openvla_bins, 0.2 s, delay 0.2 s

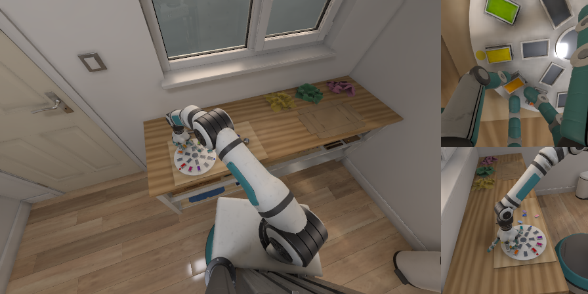R -235 -12 1007, 0 54 84, -68 62 -40, 29, tips 0 -23 147, 108 -35 134, 13 18 147, -13 18 147, -109 -36 133. Camera 885, 0 -54 -84

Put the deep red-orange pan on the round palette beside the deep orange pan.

147 115 128 128 123 120 48 128 128 128 128 128 128 128 128 128 128 128 128 127 128 127
